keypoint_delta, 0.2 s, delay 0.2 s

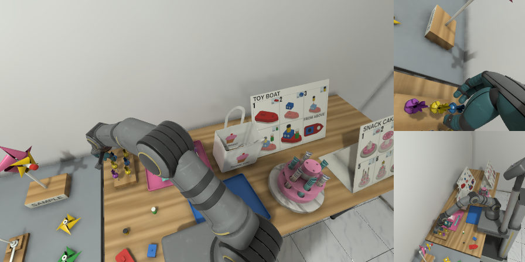R -348 641 422, 23 96 14, -93 17 33, 32, tips 12 17 104, 18 62 106, 3 61 105. Base. Camera 772, 0 75 66, 100 0 0

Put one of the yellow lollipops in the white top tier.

R505526499495501501504499498t500500500i500500500m500500500 B500500500
